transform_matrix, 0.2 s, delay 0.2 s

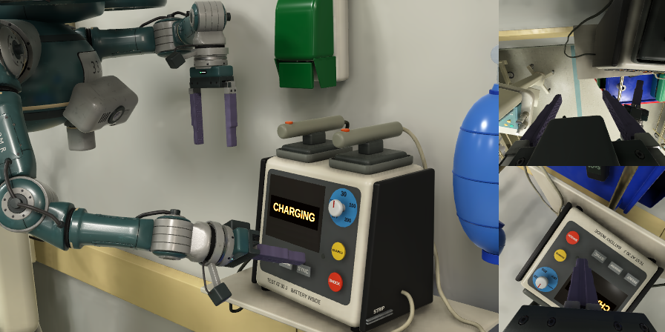R 485 -186 1203, 83 44 -34, -55 66 -50, 0. L 349 18 1375, 0 -6 -100, 73 -69 4, 80. Camera 424 -1229 1585, -1 98 -21, 100 0 -4
right matrix: -0.006 -0.554 0.832 0.485 -0.607 0.663 0.437 -0.186 -0.795 -0.503 -0.341 1.203; gripper: 0.000
left matrix: 0.688 0.725 0.000 0.349 0.724 -0.687 -0.058 0.018 -0.042 0.040 -0.998 1.375; gripper: 0.080

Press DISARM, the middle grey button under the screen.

right matrix: -0.046 -0.577 0.815 0.451 -0.632 0.649 0.424 -0.141 -0.773 -0.496 -0.395 1.181
left matrix: 0.688 0.725 0.001 0.349 0.724 -0.687 -0.058 0.019 -0.042 0.041 -0.998 1.375
